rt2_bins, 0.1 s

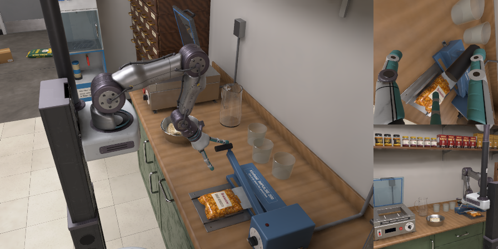R 432 -16 133, 58 -3 -81, 40 -86 32, 119, tips 0 -69 123, 65 38 121, -59 34 123. Camera 0 -934 939, 28 79 -55, 94 -33 0

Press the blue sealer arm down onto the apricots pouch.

0 126 128 135 128 128 128 0 128 128 128 126 127 128 128 128 128
